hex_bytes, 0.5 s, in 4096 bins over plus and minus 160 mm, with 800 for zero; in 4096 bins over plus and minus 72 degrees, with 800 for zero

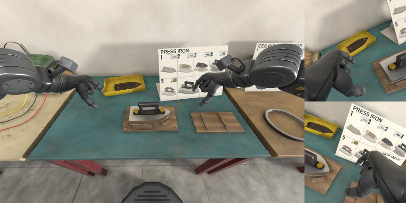R 191 297 311, -29 96 -2, -7 0 100, 47, tips 15 4 124, 15 89 125, 6 43 74, -10 40 66, -21 39 60. L -222 296 300, 30 95 2, 6 1 -100, 47, tips 15 -4 124, 15 -89 126, 7 -43 74, -10 -41 66, -21 -39 59. Base. Head 0 37. Camera 481, 0 73 68, 100 0 0

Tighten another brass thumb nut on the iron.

7AC7F17B480080080083E8008008008008008008008008008008008008008008007A680E7B0800800800841800800800800800800800800800800800800800800800800800800800800
